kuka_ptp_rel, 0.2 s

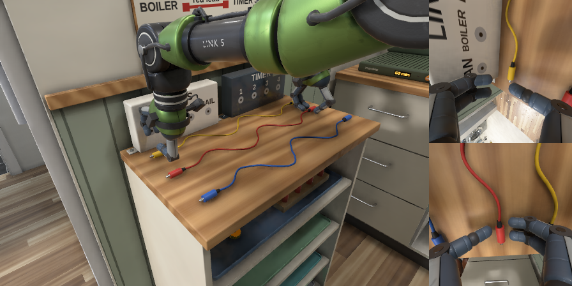R joints -4 20 49 -2 -109 1, 473 -202 1, -1 -4 -100, 100 7 -1, 24, tips 0 -21 130, 12 20 131, -12 20 130. L joints 10 -3 85 -2 -80 -6, 523 291 49, 67 6 -74, -74 -2 -67, 25, tips 0 21 130, 12 -20 131, -12 -21 131. Torso joints 842. Base. Camera 18 466 332, 72 -48 -50, -57 -82 -4

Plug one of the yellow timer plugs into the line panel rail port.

R: PTP_REL {A1 0.00, A2 0.04, A3 -0.07, A4 0.00, A5 0.03, A6 0.00}
R: GRIP(27.9)
L: PTP_REL {A1 -1.14, A2 1.68, A3 -2.19, A4 -0.42, A5 -1.57, A6 0.66}
L: GRIP(24.6)
